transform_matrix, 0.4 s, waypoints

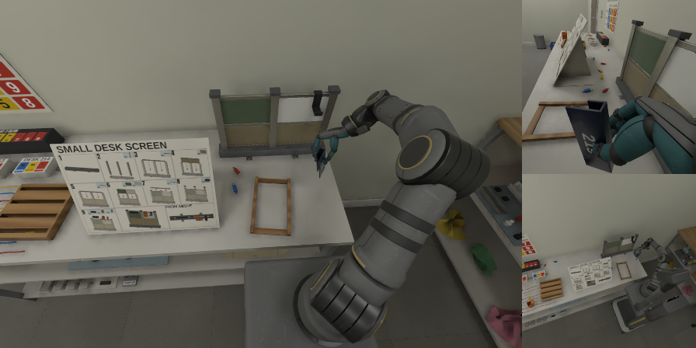R 450 -60 162, -50 24 -83, 60 78 -14, 15, tips 12 23 105, 19 49 106, 4 51 105. Base. Camera 13 154 694, 59 -4 -81, -6 -100 0
matrix: -0.619 0.605 -0.501 0.450 0.575 0.784 0.235 -0.060 0.535 -0.142 -0.833 0.162; gripper: 0.015; thumb: 0.012 0.023 0.105; index: 0.019 0.049 0.106; middle: 0.004 0.051 0.105
base: 0.000 0.000 0.000

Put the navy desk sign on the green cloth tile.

matrix: -0.618 0.620 -0.484 0.454 0.596 0.771 0.226 -0.060 0.513 -0.148 -0.846 0.168; gripper: 0.001; thumb: 0.015 0.037 0.101; index: 0.017 0.039 0.102; middle: 0.004 0.047 0.104
